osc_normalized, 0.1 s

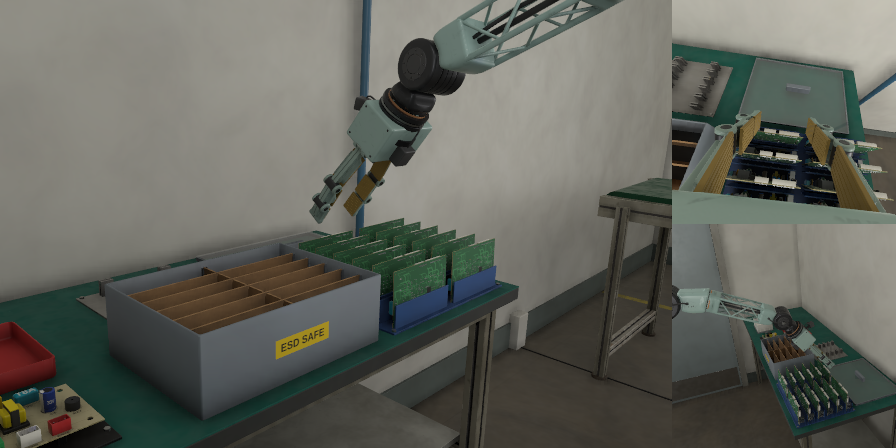R 1270 -70 909, 61 1 -80, 1 -100 -1, 86. Base. Camera 464 761 1160, 68 -70 -24, -71 -70 2

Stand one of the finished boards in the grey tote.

[0.000, 0.000, 0.000, 0.000, 0.000, 0.000, 0.02, 0.000, 0.000, 0.000]
